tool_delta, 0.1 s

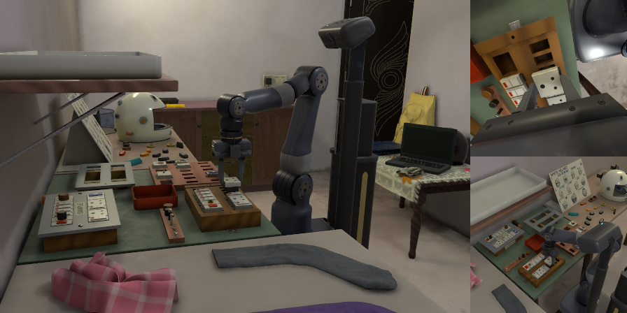R -7 391 1260, 0 100 0, 96 0 28, 48. Base. Camera 462, 0 25 97, 100 -1 0

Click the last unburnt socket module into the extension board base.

R500500509500500500491 B500500500
